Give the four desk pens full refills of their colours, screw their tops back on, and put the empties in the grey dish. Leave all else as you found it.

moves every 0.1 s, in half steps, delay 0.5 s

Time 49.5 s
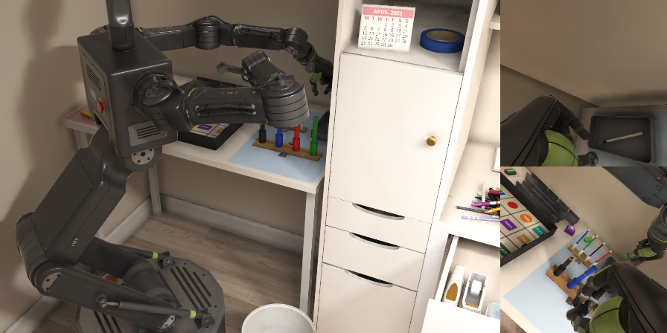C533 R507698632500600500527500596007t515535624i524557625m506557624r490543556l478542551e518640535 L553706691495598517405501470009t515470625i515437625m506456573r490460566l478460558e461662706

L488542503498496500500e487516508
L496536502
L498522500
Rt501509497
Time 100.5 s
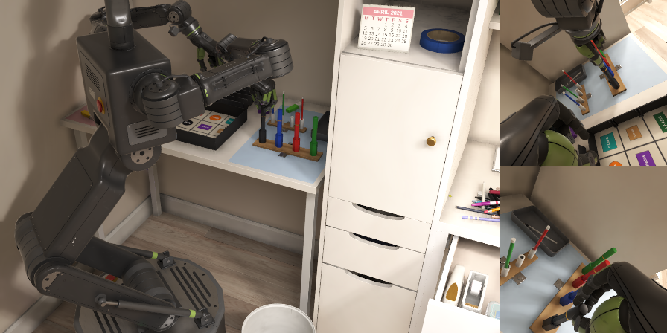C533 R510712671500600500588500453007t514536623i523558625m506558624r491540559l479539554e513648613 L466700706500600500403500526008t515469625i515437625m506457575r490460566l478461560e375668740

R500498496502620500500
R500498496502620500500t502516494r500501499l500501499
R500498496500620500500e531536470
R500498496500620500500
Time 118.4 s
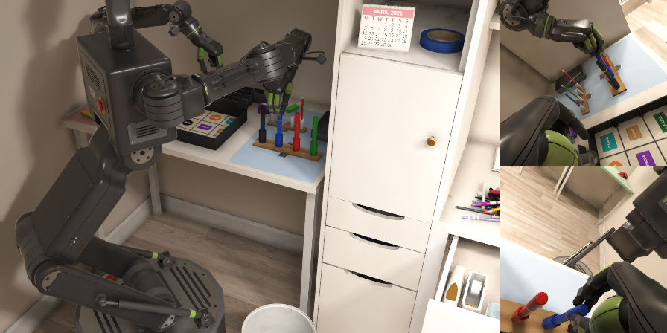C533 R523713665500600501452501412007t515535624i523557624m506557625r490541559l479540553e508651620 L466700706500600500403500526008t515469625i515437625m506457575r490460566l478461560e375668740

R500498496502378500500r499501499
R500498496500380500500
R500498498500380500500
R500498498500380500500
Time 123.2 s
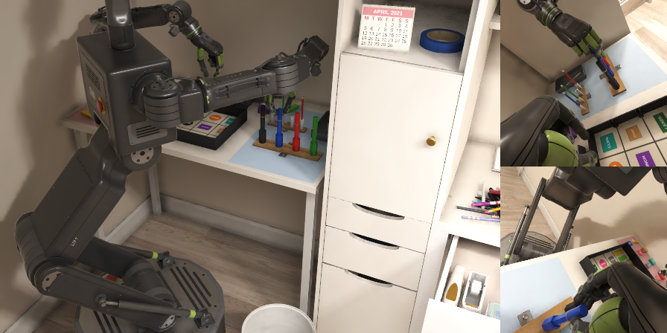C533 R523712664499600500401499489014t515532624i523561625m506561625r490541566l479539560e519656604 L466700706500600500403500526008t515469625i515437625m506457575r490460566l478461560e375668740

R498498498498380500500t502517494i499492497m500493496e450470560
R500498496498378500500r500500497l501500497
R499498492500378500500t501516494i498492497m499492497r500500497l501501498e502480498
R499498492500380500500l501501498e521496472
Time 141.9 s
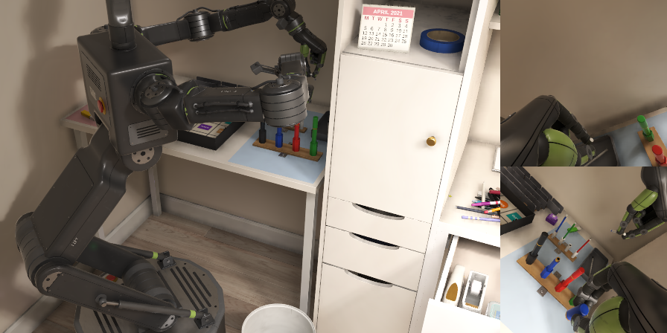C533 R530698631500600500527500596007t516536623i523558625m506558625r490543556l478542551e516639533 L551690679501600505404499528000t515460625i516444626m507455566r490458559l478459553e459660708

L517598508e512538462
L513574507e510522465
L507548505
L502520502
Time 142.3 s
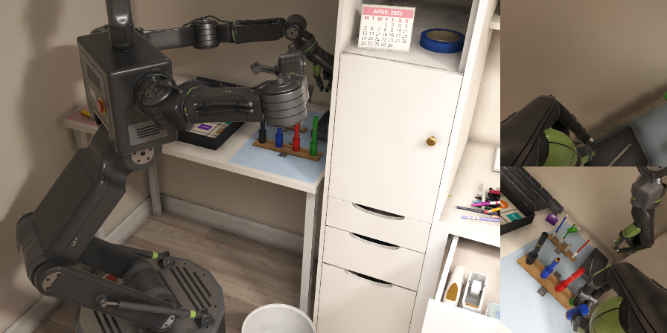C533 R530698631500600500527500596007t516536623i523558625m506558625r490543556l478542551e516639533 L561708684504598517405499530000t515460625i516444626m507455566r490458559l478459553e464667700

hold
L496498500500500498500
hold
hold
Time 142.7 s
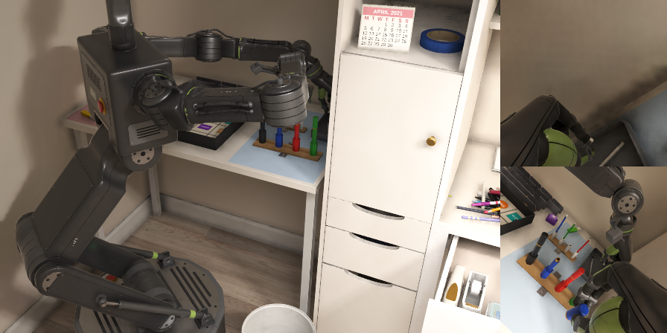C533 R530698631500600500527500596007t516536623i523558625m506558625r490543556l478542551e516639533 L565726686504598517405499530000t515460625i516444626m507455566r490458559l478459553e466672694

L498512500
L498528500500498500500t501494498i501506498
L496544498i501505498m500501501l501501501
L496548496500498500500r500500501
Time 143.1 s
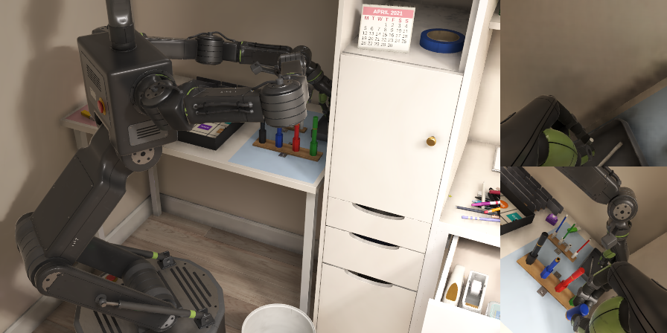C533 R530698631500600500527500596007t516536623i523558625m506558625r490543556l478542551e516639533 L565728686505598517405500530000t515460625i516444626m507455566r490458559l478459553e466673694

L495544494t501495499m500501501
L493532493m500500501r500500501l500500501
L493516495i501504499m500500501r500500501
Lm500500501
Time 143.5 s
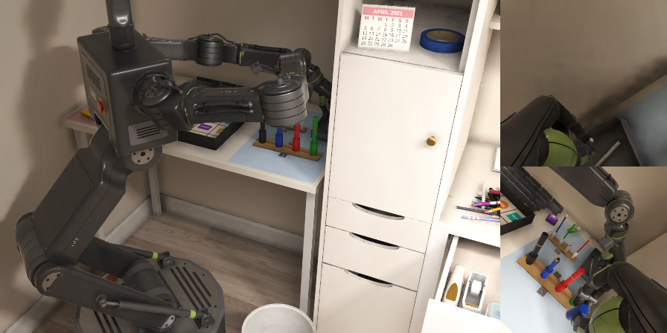C533 R530698631500600500527500596007t516536623i523558625m506558625r490543556l478542551e516639533 L566733686505598517404500530000t515461625i516445626m507455566r490458559l478459553e466676691

Lm500500501
Lr500500501l501501501
Rt500508498
hold
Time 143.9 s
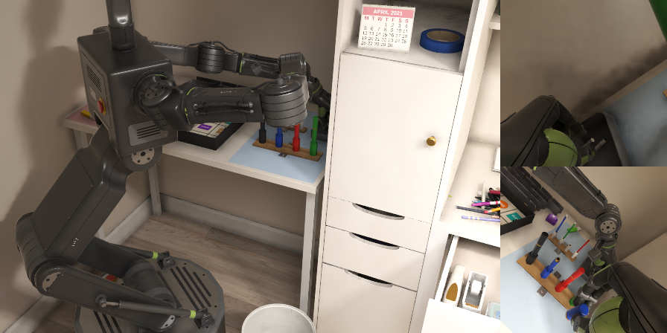C533 R530698631500600500527500596007t516536623i523558625m506558625r490543556l478542551e516639533 L565742685504598517404499529000t515461625i516444625m507456567r490458560l479459554e466679688

hold
hold
hold
L496494500t500498499i500502499
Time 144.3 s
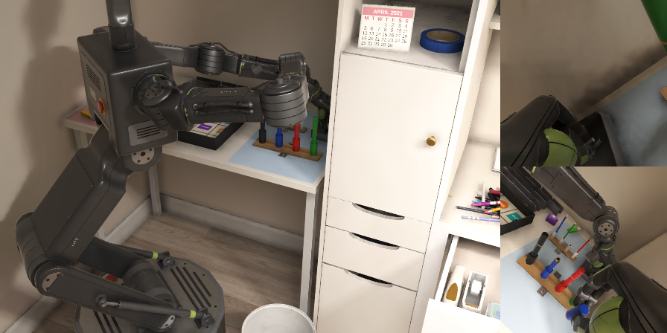C533 R530698631500600500527500596007t515535623i523558625m506558625r490543556l478542551e516639533 L565742685505598517404499529000t515460625i517444626m507456568r490459561l479460555e466679688

L496486500t499500500i500501500
L494466501t500502500i500498500
L494446501498498500500t500504500i500496500
L492420503496486500500t500510499i499491499m500500502r500500501l500500501
L490400503496474500500t500508500i499494500m500501503r500500502l500500502e498452534
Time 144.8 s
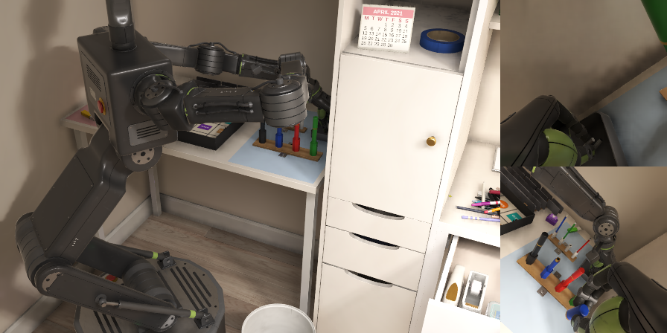C533 R530698631500600500527500596007t515535624i523557624m506557625r490543556l478542551e516639533 L565742685505598517404500529000t515460625i517444626m507456568r490459561l479460555e466679688

L485390508494466501500t500505500i499498500m500501503r500501503l500501502e498442534
Rt501510497 L475392511492462501500t500501500m500500502r500501503l500500502e490442537
L448412524490458501500m500500502r500500502l500500502
L420440537490458501500m500500502r500500502
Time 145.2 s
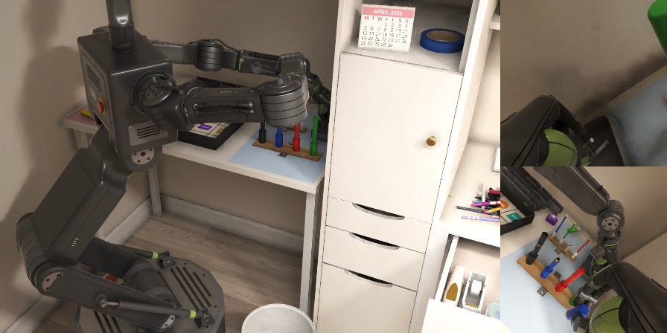C533 R530698631500600500527500596007t515535624i523557624m506557625r490543556l478542551e516639533 L565734685504599516404500527000t515464625i516441626m507456568r490459561l479460556e465675694

L401468547490462501500
L395486548492466501500m499499501
L393496548494466499500e426504575
L395502548494466499500e423504567
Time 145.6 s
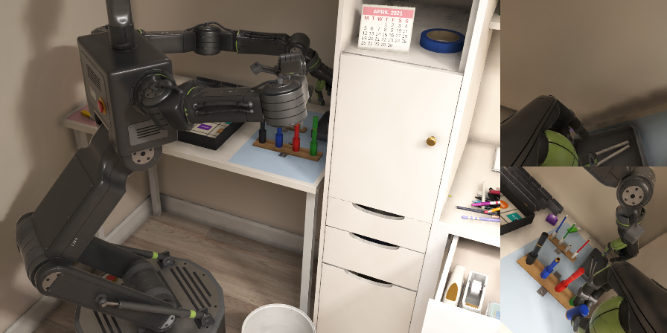C533 R530698631500600500527500596007t515535624i523557624m506557625r490543556l478542551e516639533 L561711686501599512400501502008t515470624i515437626m507457572r490460565l478461558e462664705

L398510545492468501500e426504557
L410520540492472501500
L439530529496480500500
L467540514498490500500
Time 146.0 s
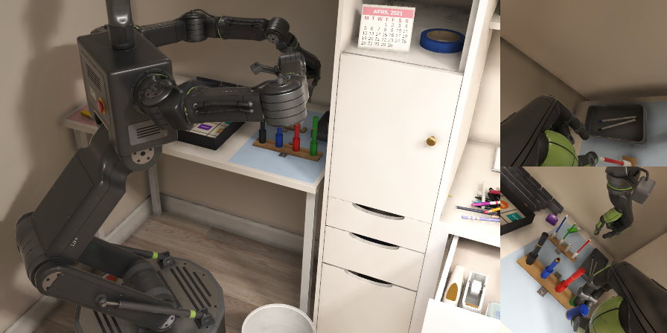C533 R530698631500600500527500596007t515535624i523558624m506557625r490543556l478542551e516639533 L540705696499600506403501474008t515470624i515437626m506457574r490460566l478461559e446663723

L486542504
L496538500
L498522500
hold
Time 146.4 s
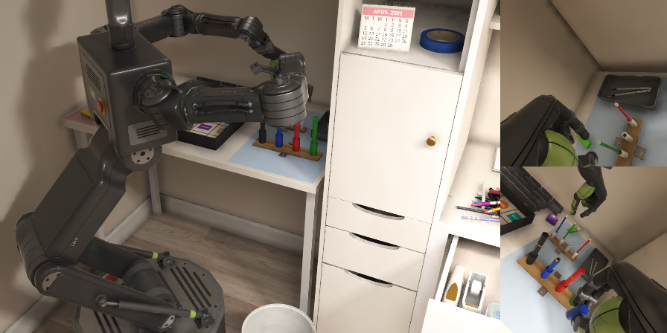C533 R530698631500600500527500596007t515535624i523558624m506557625r490543556l478542551e516639533 L521708704500600501412501453009t515470624i515437626m506456574r490460566l478461559e432665733

hold
hold
L498500500
hold
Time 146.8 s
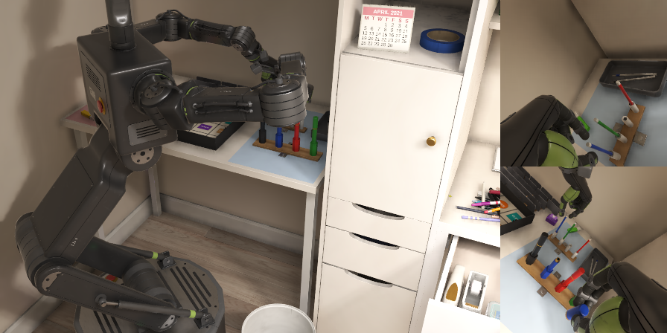C533 R530698631500600500527500596007t515535624i523558624m506557625r490543556l478542551e516639533 L518716705500600500413500451009t515470624i515437626m506456574r490460566l478461559e430669733

L500500500
L500500500
hold
hold
hold
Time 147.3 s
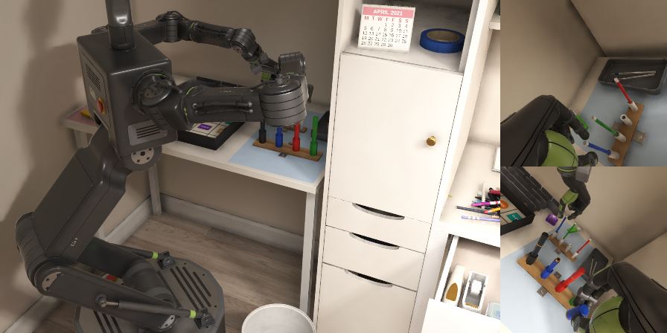C533 R530698631500600500527500596007t515535624i523558624m506557625r490543556l478542551e516639533 L518717706500600500413500451009t515470624i515437626m506456574r490460566l478461559e430669733

Lt500495500i500505500
hold
Lt500495500i500506500
Lt500495500i501506500
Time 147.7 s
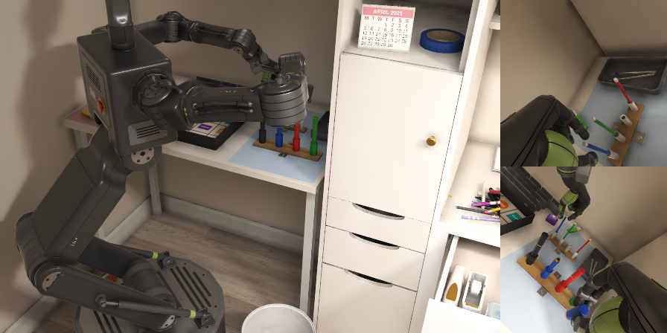C533 R530698631500600500527500596007t515535624i523558624m506557625r490543556l478542551e516639533 L518717706500600500413500451009t515470624i515437626m506456574r490460566l478461559e431670733

Lt500495500i501506500
Lt500495500i501506500
Rt502510497 Lt500497499
Lt501494497i501508496m501500497r500500497l501500498
Lt501493497i501506497
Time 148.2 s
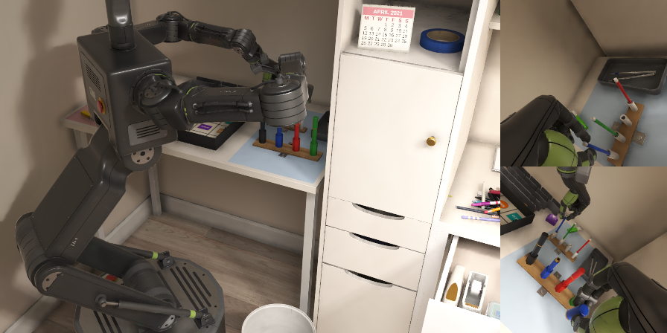C533 R530698631500600500527500596007t515535624i523558624m506557625r490543556l478542551e516639533 L518717706500600500413500451000t515464625i516444626m506456574r490460566l478461559e431670733

Lt501489497i501508497m500500497r500500497l501500497
L500486500i501508498m500500497r500500497
L500464500t502491498m500500497r500500497l500500498
L500434498
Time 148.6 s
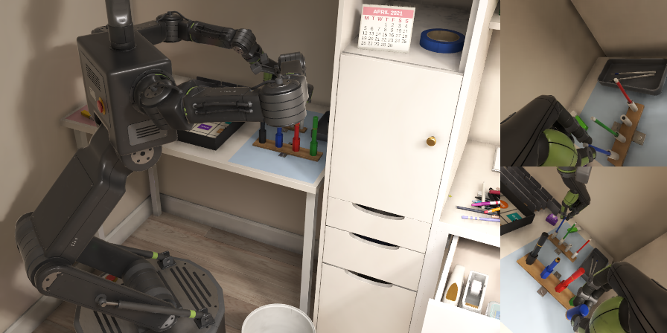C533 R530698631500600500527500596007t515535624i523558624m506557625r490543556l478542551e516639533 L518717706500600500413500451000t515463625i516447626m506456573r490460565l479461559e431669733

L498408496500506500500m500500497r500499498l500499498
L500392496500510500500e506444501
L499386494500514500500
L500394478500518500500r500499498l500499499
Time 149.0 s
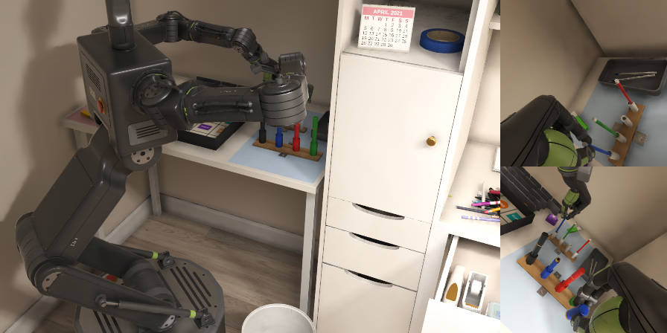C533 R530698631500600500527500596007t516535624i523558624m506557625r490543556l478542551e516639533 L519714706500600500413500451000t514462625i516446626m506456569r490460561l479461556e431668733

L503412453500522500500
L508438425500522502500
L512466404500518502500
L510488392500516500500e552486462
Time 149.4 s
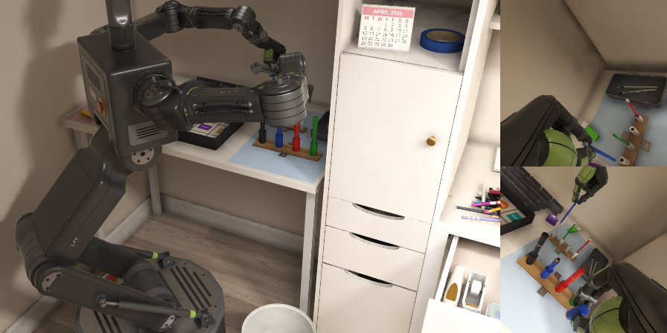C533 R530698631500600500527500596007t516535624i523558624m506557625r490543556l478542551e516639533 L519693705500600500410500457000t514462625i516446626m506456566r490459560l479460554e432658733

L510500388500516498500e552488458
L509510400498514498500e546496461
L506526425498512500500
L503536453500508500500
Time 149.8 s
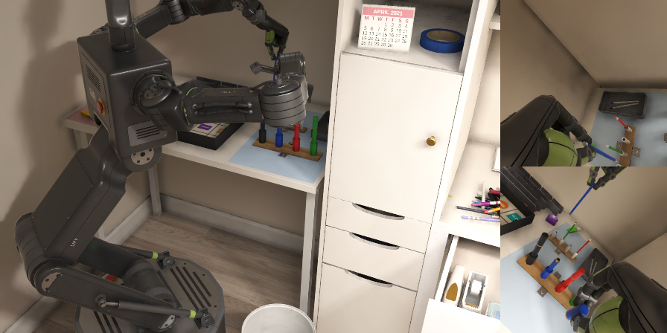C533 R530698631500600500527500596007t516535624i523558624m506557625r490543556l478542551e516639533 L521679690499600500404500471000t514462625i516446626m506456566r490458558l478459553e439651728

L500542480500504500500
L498534496
hold
L496502500
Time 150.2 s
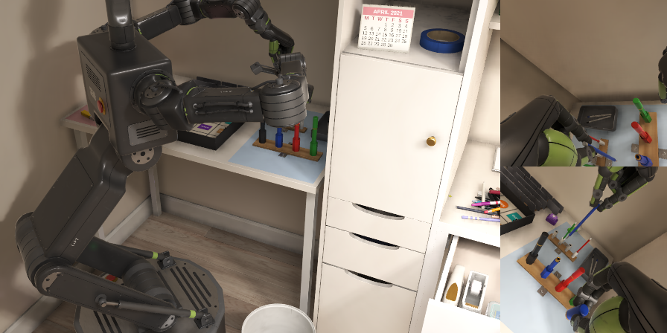C533 R530698631500600500527500596007t516535624i523558624m506557625r490543556l478542551e517639533 L524681669500600500402500481000t515462625i516446626m506456566r490458558l478459553e449650720

L496498500
hold
hold
hold
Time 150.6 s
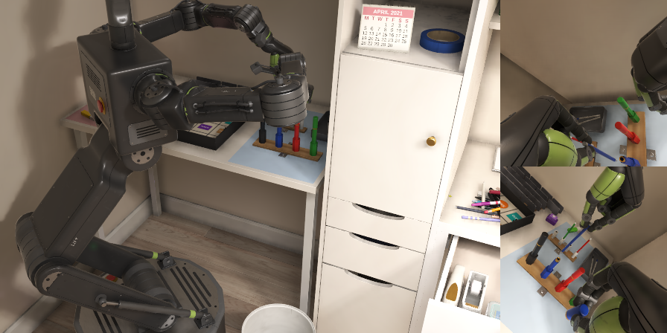C533 R530698631500600500527500596007t516535624i523558624m506557625r490543556l478542551e517639533 L524689667500600500402500483000t515462625i516446626m506456566r490458558l478459553e450654719

L496496502
hold
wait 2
L503500494
L507504487
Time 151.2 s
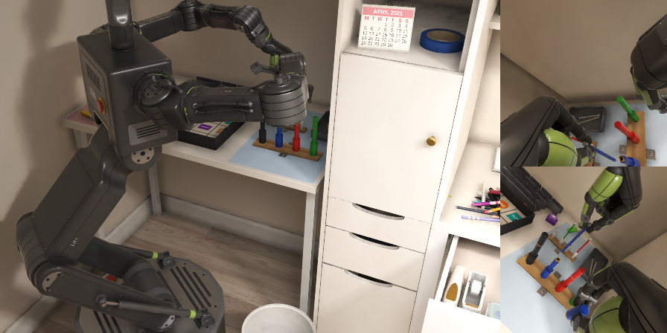C533 R530698631500600500527500596007t516535624i523558624m506557625r490543556l478542551e516639533 L524689667500600500402500483000t515462625i516446626m506456566r490458558l478459553e450654720

L503506490
Ri500496499m499496498 L500506498
Lt503491498
hold
hold
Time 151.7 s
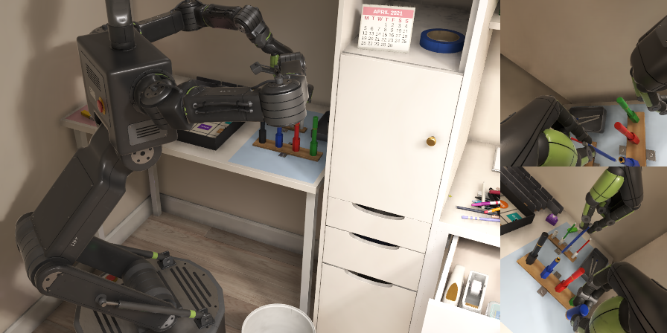C533 R530698631500600500527500596007t516535624i523558624m506557625r490543556l478542551e517639533 L525689665500600500401500483000t515462625i516446626m506456566r490458558l478459553e451654718

Ri499494498m500495498
hold
L494498501
Rt501510497 L492500499
